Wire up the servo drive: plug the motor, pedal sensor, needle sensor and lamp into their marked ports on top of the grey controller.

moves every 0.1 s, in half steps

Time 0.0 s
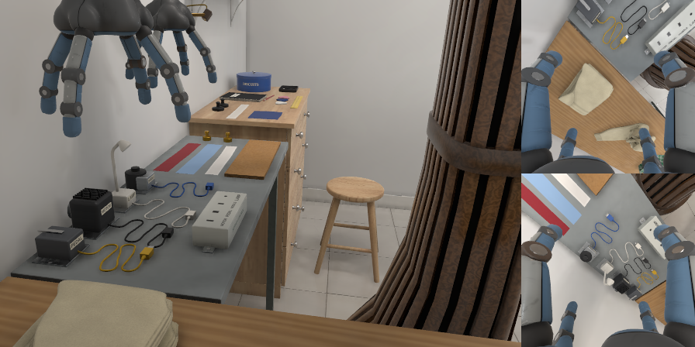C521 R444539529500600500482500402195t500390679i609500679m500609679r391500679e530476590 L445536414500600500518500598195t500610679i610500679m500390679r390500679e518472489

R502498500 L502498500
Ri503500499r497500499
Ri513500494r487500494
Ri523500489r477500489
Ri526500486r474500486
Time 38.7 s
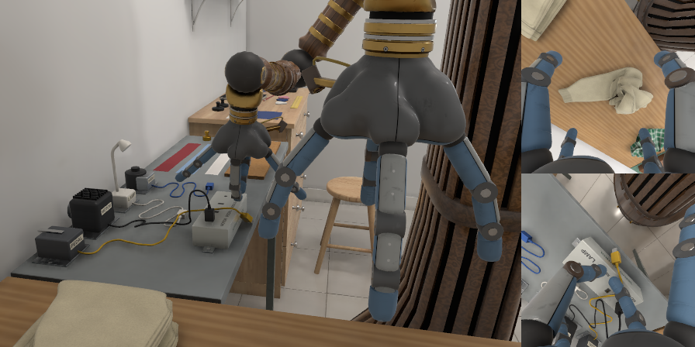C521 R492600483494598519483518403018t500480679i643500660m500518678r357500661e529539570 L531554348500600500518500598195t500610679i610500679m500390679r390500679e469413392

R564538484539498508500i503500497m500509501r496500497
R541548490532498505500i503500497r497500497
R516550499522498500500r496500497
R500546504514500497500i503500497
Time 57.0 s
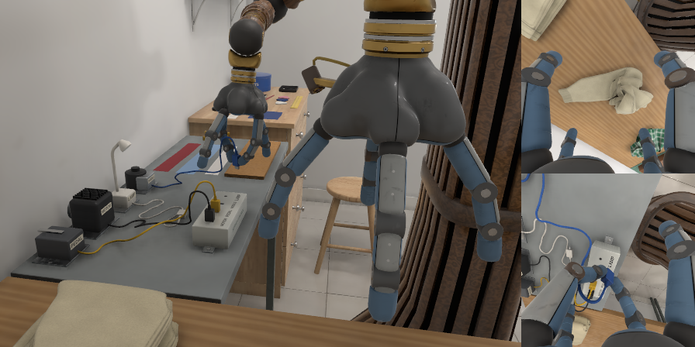C521 R487585503493599488582499442013t500484679i617500676m500517679r383500677e509496612 L531554349500600500518500598195t500610679i610500679m500390679r390500679e469413392

R465518447496436504500
R464536436496442504500
R469542439496452504500
R483544462496472504500
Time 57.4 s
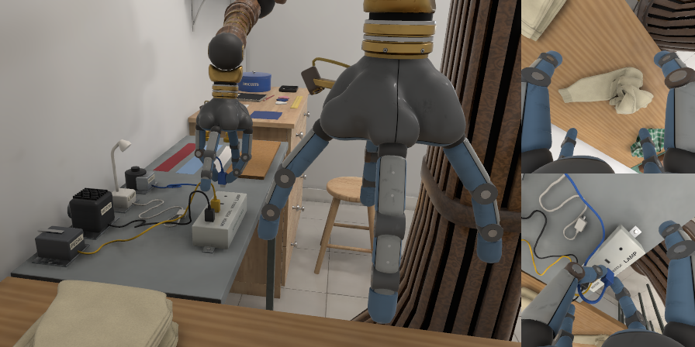C521 R479593489497599484598499480013t500484679i617500676m500517679r383500677e499492600 L531554348500600500518500598195t500610679i610500679m500390679r390500679e469413392

R495538486498488502500
R502522500
hold
hold
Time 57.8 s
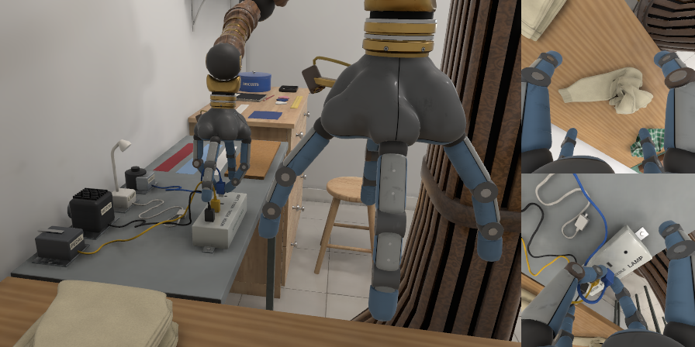C521 R479597488497599483598500482013t500484679i617500676m500517679r383500677e499494597 L531554349500600500518500598195t500610679i610500679m500390679r390500679e469413392

hold
hold
hold
hold
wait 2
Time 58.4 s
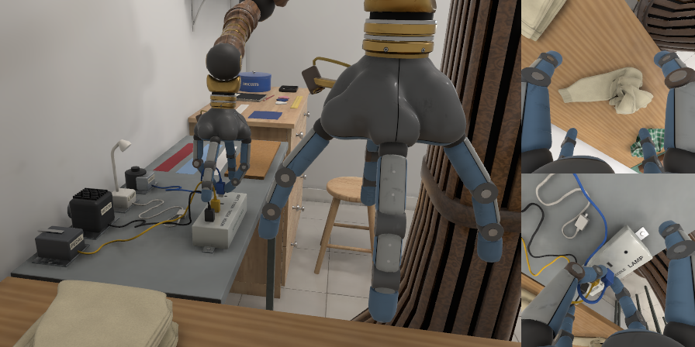C521 R479597488497599483598500482013t500484679i617500676m500517679r383500677e499494597 L531554348500600500518500598195t500610679i610500679m500390679r390500679e469413392

hold
hold
hold
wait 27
R502510500500496502500
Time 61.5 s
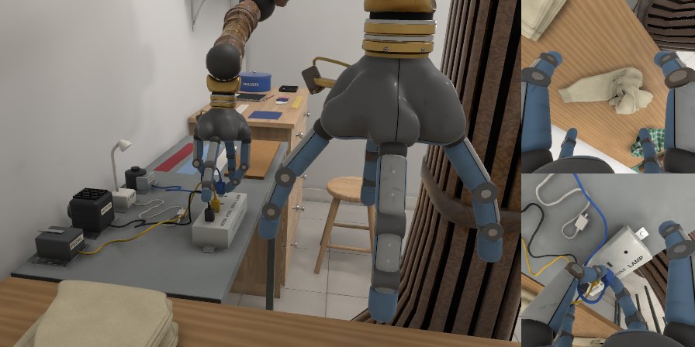C521 R479597488497599483598500482013t500484679i617500676m500517679r383500677e499494597 L531554348500600500518500598195t500610679i610500679m500390679r390500679e469413392

R502522500502494504500
R504520500
R504514500
R502512500
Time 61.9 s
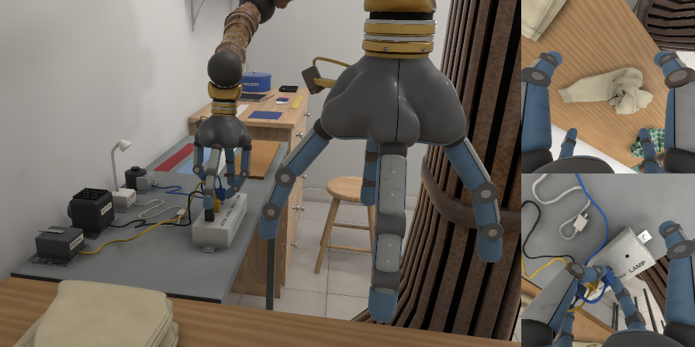C521 R479601488496599484599501485013t500484679i617500676m500517679r383500677e499496596 L531554348500600500518500598195t500610679i610500679m500390679r390500679e469413392

R502512502
R502514502
R502516502
R504520502t500530479i499500501m500458467r502500501
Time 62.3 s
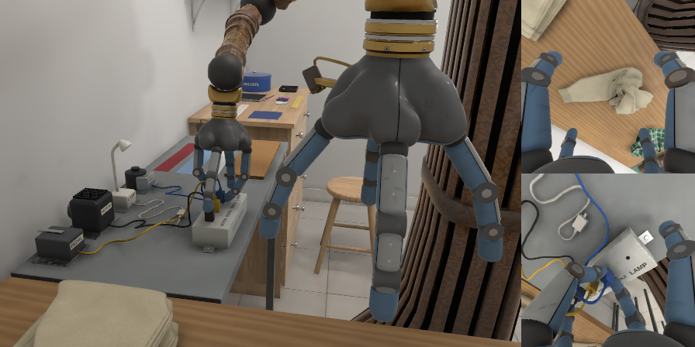C521 R479603488496599483599502485013t500484679i617500676m500516678r383500676e500497595 L531554348500600500518500598195t500610679i610500679m500390679r390500679e469413392

R504522502
hold
R502514502
hold
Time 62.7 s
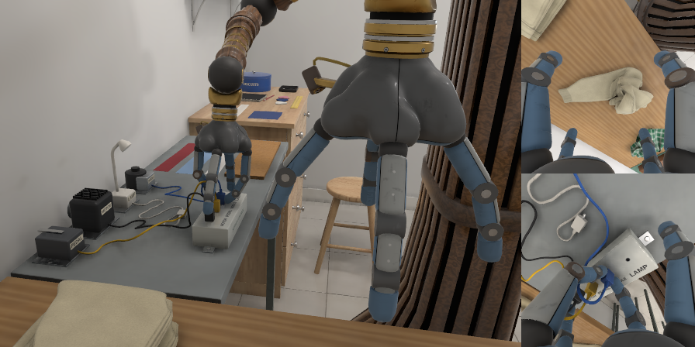C521 R479604488496598483599502485012t500485678i616500677m500517678r383500677e500498595 L531554349500600500518500598195t500610679i610500679m500390679r390500679e469413392

hold
hold
R504504502
R504496502e492492495
R502496500
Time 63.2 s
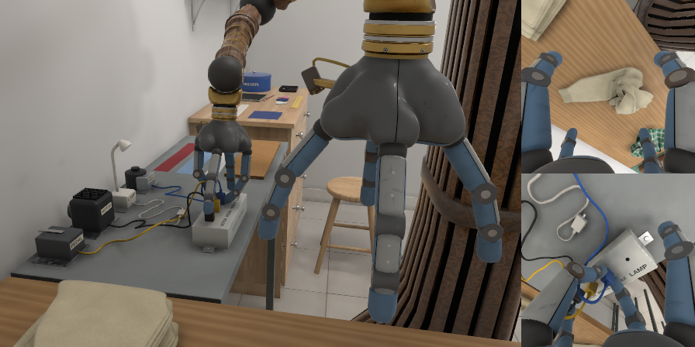C521 R479604488496599484599502485013t500484678i616500677m500517679r384500677e500497595 L531554348500600500518500598195t500610679i610500679m500390679r390500679e469413392

R502496500
hold
hold
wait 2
Rt500527482i502500498m500462471r498500499
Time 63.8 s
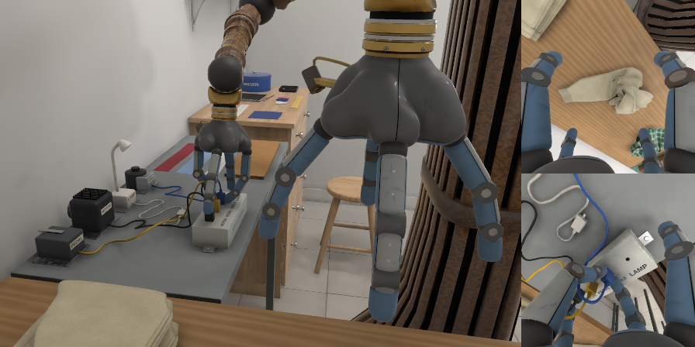C521 R479604488496599484599501485013t500484679i616500677m500517679r384500677e499497595 L531554348500600500518500598195t500610679i610500679m500390679r390500679e469413392

Rt500514490i514500492m500478485r486500492
Rt500498498i520500488m500499497r483500491
Rt500493500i522500486m500506500r478500486
R502496502t500493501i518500487m500507501r482500487
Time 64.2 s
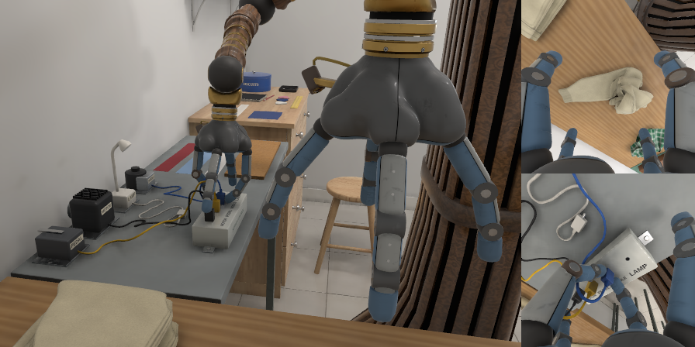C521 R479604488496599484599501485019t500481678i634500666m500519678r367500668e499497595 L531554348500600500518500598195t500610679i610500679m500390679r390500679e469413392

Rt500494501i511500492m500506501r487500490
R504488502t500498501i506500495m500503501
R504468504m500501500
R499440508t500501500m500499500
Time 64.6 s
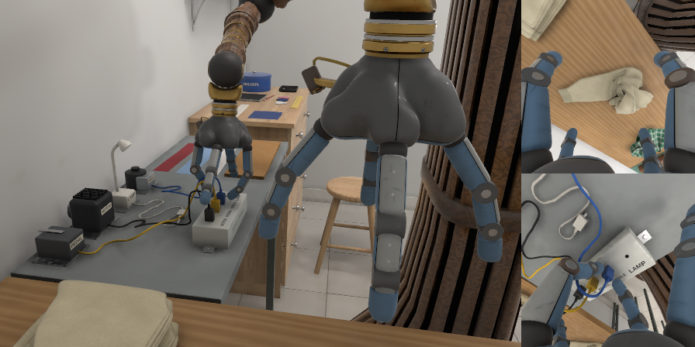C521 R479600488496599484599502485029t500476679i644500659m500524679r354500657e499495596 L531554348500600500518500598195t500610679i610500679m500390679r390500679e469413392

R493412511502500498500i503500497
R464432517508500497500
R420492519518500496500
R398546517521500494500
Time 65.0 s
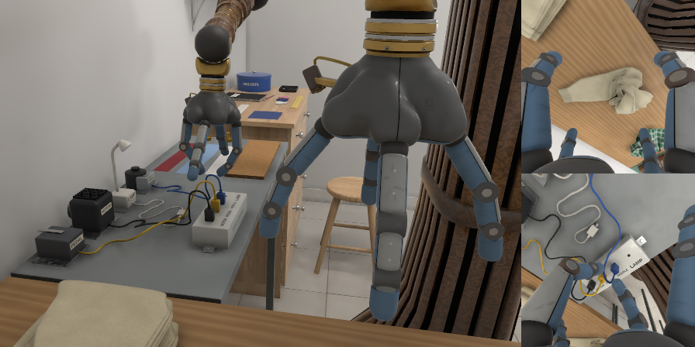C521 R470589492498600491599501485027t500477679i644500660m500523679r354500657e494486594 L531554349500600500518500598195t500610679i610500679m500390679r390500679e469413392

R406574514516500495500e477514426
R431576512510500499500e489522441
R457558510e498524460
R481534508502500502500
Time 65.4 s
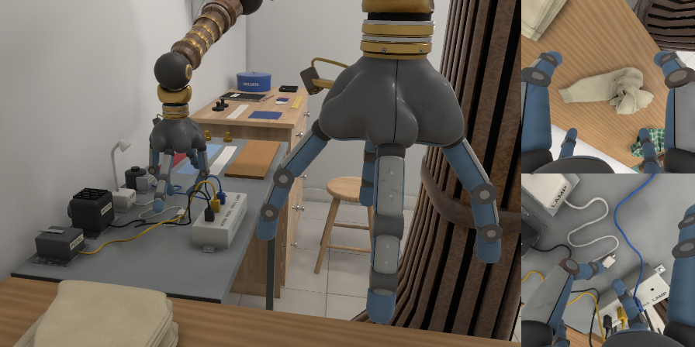C521 R453604494501600499599499485027t500477679i644500660m500523679r354500657e491490582 L531554348500600500518500598195t500610679i610500679m500390679r390500679e469413392

R495514506
hold
hold
hold
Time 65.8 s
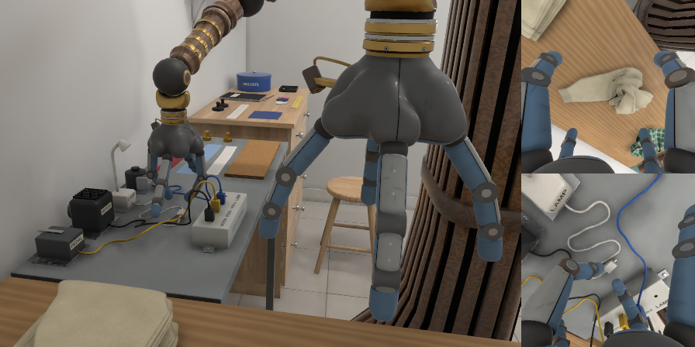C521 R452606494500600500599500485027t500477679i644500660m500523679r354500657e491491581 L531554349500600500518500598195t500610679i610500679m500390679r390500679e469413392

hold
R506512501500496500500
R510526501500490500500
R510538499500490502500
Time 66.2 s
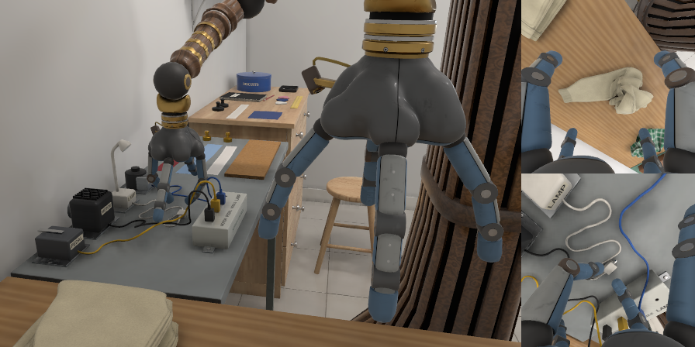C521 R453609494501600500599499488027t500477679i644500660m500523679r354500657e492492580 L531554348500600500518500598195t500610679i610500679m500390679r390500679e469413392

R508542501500492502500
R506534501
R504522502
R502510502
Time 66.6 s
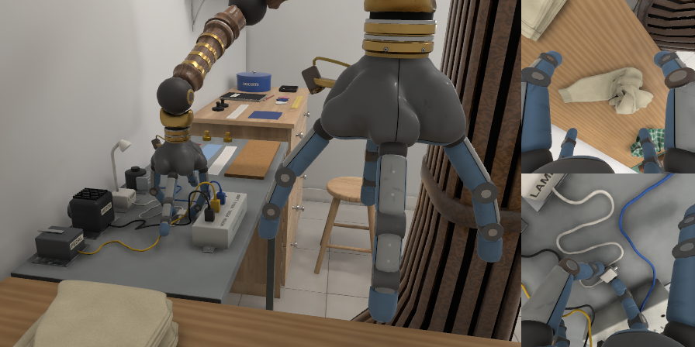C521 R454617494500600500600500492027t500477679i644500660m500523679r354500657e493497577 L531554348500600500518500598195t500610679i610500679m500390679r390500679e469413392

R502502502
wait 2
R502498502
Rt500502500i502500498m500497500
Rt500505500m500495500
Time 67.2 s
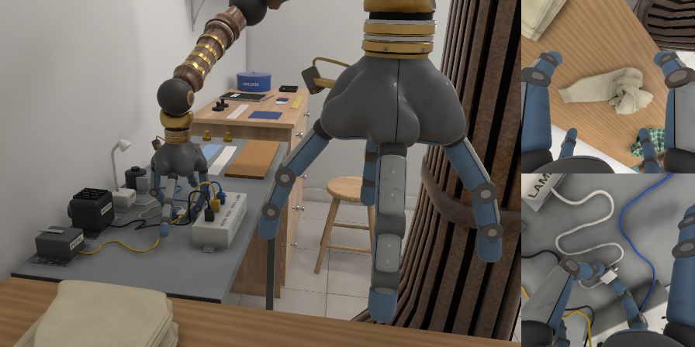C521 R454617494500600500600500492024t500478679i643500660m500522679r354500657e493497578 L531554348500600500518500598195t500610679i610500679m500390679r390500679e469413392

Rm500495500
Rt500505500m500495500
Rt500505500m500499500
Rt500501499m500498499
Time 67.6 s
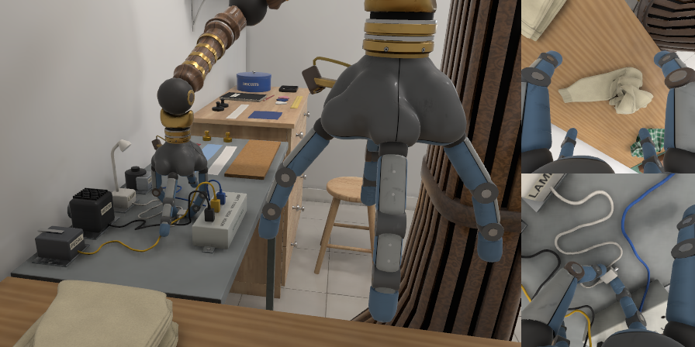C521 R454617494500600500600500492017t500482680i643500661m500519680r354500657e493497578 L531554348500600500518500598195t500610679i610500679m500390679r390500679e469413392

Rt500505497i502500498m500492496r502500501
R502498500t500506496i498500502m500489495r506500505
R500496500i495500504r507500506
R490488497i494500505r508500506
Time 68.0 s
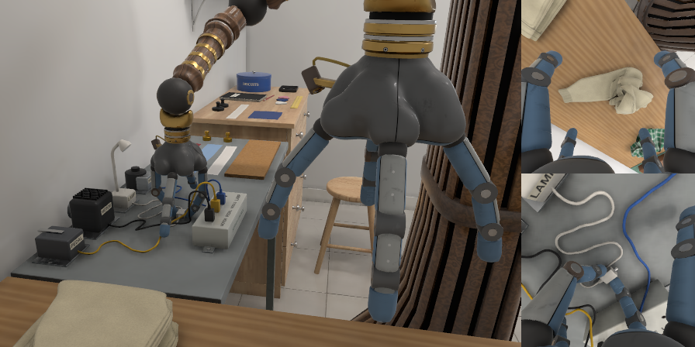C521 R453617494500600500600500492016t500483679i639500664m500518679r360500662e493497577 L531554348500600500518500598195t500610679i610500679m500390679r390500679e469413392

R482474494i494500505r508500506
R486450497i495500504r508500506e484470499
R496430504500502500500r508500505e484458517
R515422515500518500500r508500505e493462535
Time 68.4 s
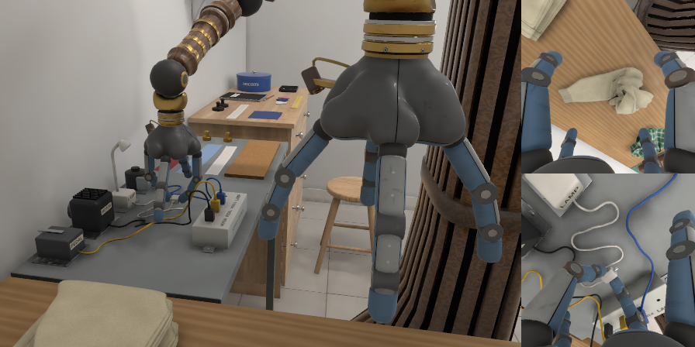C521 R451605494500600500599500489015t500483679i633500668m500518679r370500670e490490579 L531554348500600500518500598195t500610679i610500679m500390679r390500679e469413392

R534428527500536500500r507500505
R549452537500552500500i499500501r508500504
R559480541500562498500r505500503
R561494542500566498500r502500501
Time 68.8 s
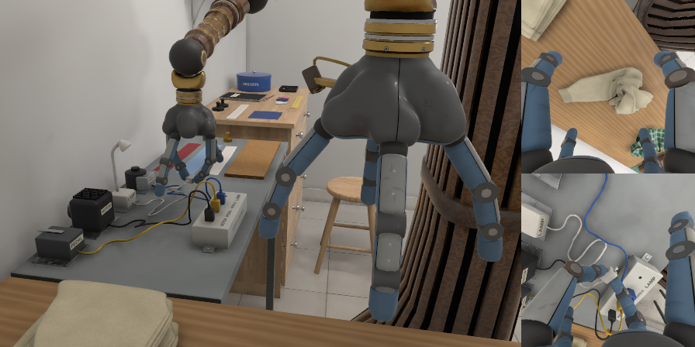C521 R461596502499600500586501450015t500483679i632500669m500518679r378500674e494489592 L531554349500600500518500598195t500610679i610500679m500390679r390500679e469413392

R563496538500566498500r501500500e536526547
R570498528500564496500e535528539
R581502517503564494500
R594508500505566492500
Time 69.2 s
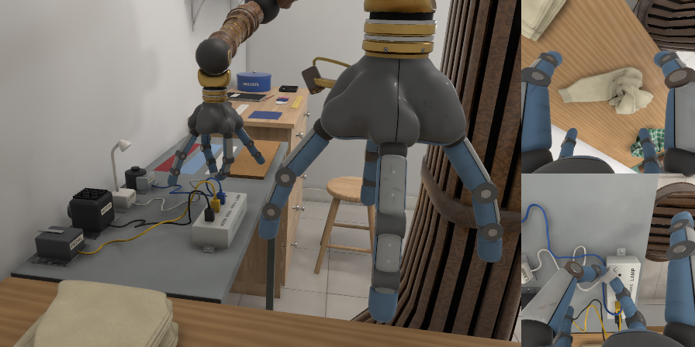C521 R478596507502600500551499414015t500482679i632500669m500518679r379500674e503496603 L531554348500600500518500598195t500610679i610500679m500390679r390500679e469413392

R603512489505564490500
R600518485505556488500
R586522486505546488500e531550491
R553528493503530494500e521534492
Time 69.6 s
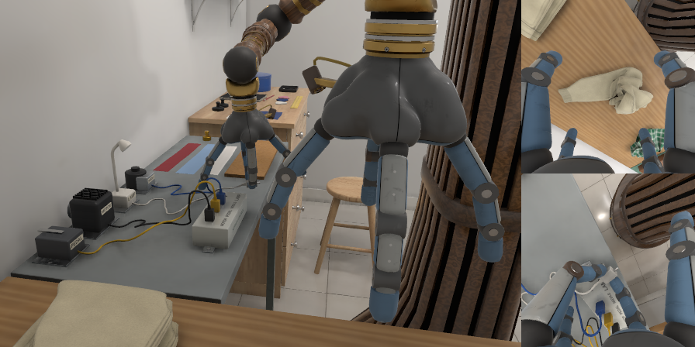C521 R498600504509600501513500401015t500483679i632500669m500518679r379500674e512509603 L531554348500600500518500598195t500610679i610500679m500390679r390500679e469413392

R522532498500512498500
R508522501500502498500
hold
hold
hold
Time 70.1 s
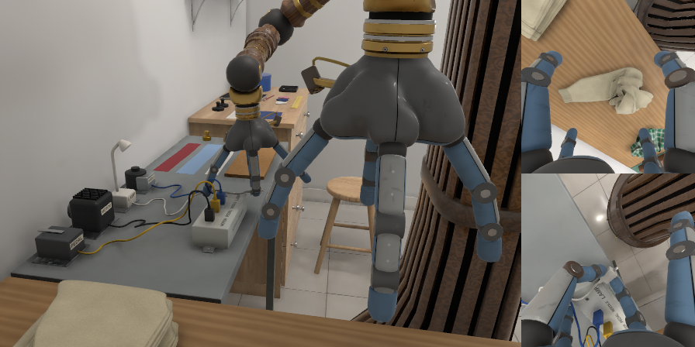C521 R499604503510599501510500401015t500483679i632500669m500518679r379500674e514512602 L531554348500600500518500598195t500610679i610500679m500390679r390500679e469413392

R502510502
R500522502
R498522502
R498516500
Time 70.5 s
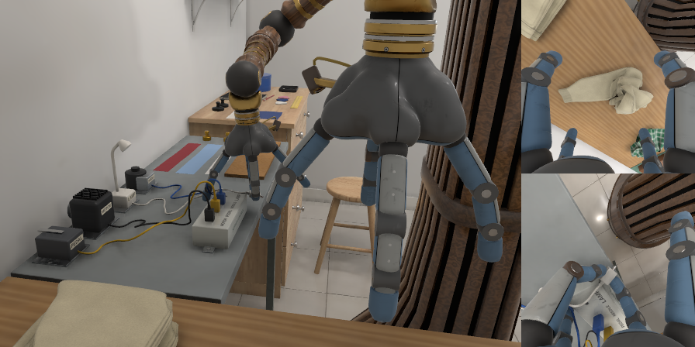C521 R499608503510599501510500401015t500483679i632500669m501518679r379500674e514513601 L531554348500600500518500598195t500610679i610500679m500390679r390500679e469413392

R496514500
R496514502
R494512501
R492510501
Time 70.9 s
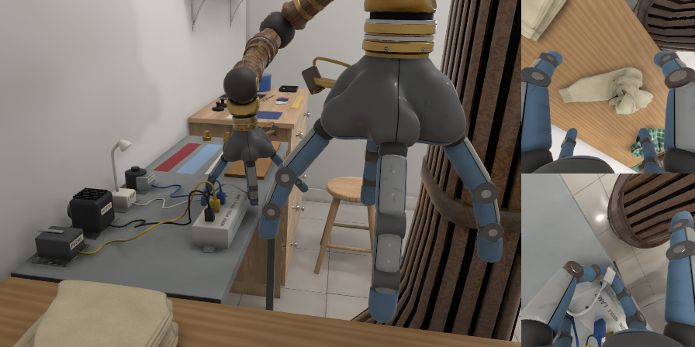C521 R497611503510599501510500401015t500483679i632500669m501518679r379500674e515514600 L531554348500600500518500598195t500610679i610500679m500390679r390500679e469413392

R490508501
R492506501
R494502501
hold
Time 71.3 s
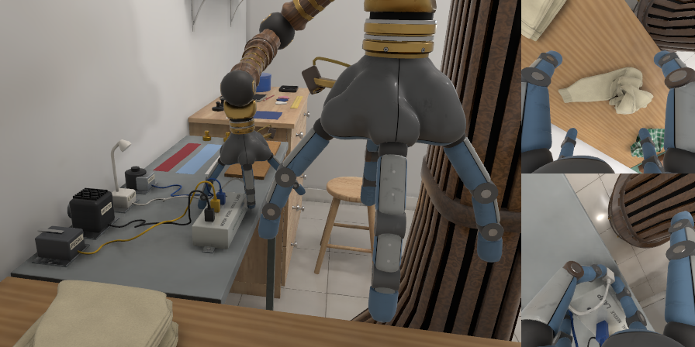C521 R496613503510599501510500401015t500483679i632500669m502518679r379500674e514515599 L531554348500600500518500598195t500610679i610500679m500390679r390500679e469413392

hold
hold
R506480503t500513493i502500498m498481489r497500499
R508456503t500522487m498467478r496500498
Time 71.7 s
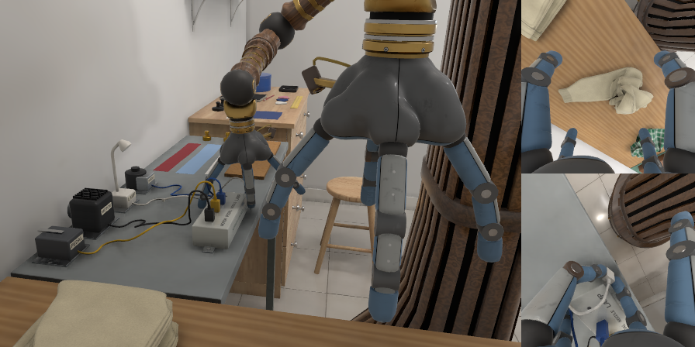C521 R496611503510599501510500401015t500483678i632500669m501517679r378500674e514514600 L531554348500600500518500598195t500610679i610500679m500390679r390500679e469413392

R501430510500492500500t500530480i499500500m499458467r500499500
R490416519498482502500i493500504m499458467r504500502
R469432533498462504500i492500505r506500503
R452460538497440506500t500528480i492500505r506500503e464426523
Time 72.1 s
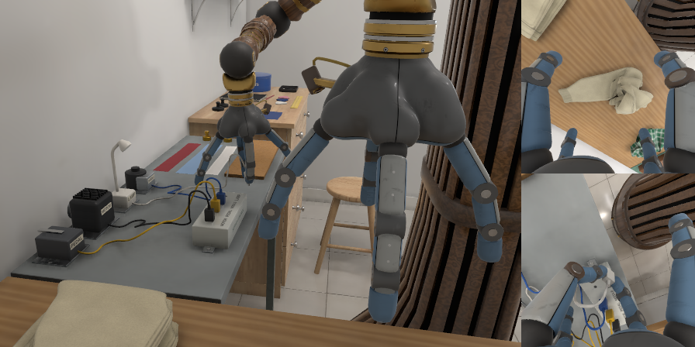C521 R493596507508600501526499403013t500485678i627500671m501517679r379500675e510505606 L531554348500600500518500598195t500610679i610500679m500390679r390500679e469413392

R453478508495432506500i492500504e454436494
R464486471495432506500e451454467
R472492453497438508500i495500502r502500501
R476496456497446508500i495500502
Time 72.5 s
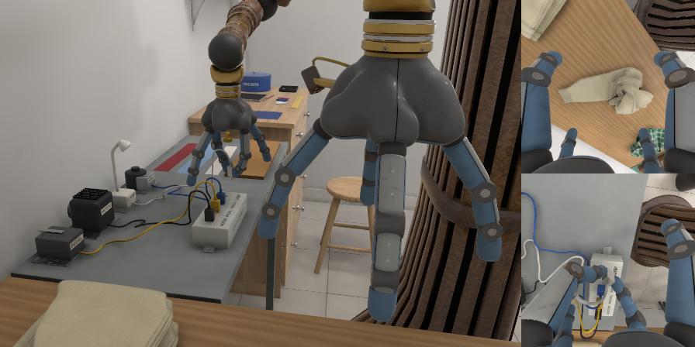C521 R483593503502600501570499429013t500485678i619500675m501517679r383500677e500493601 L531554348500600500518500598195t500610679i610500679m500390679r390500679e469413392

R486512473498466504500
R497528490498484502500
R502522498
hold
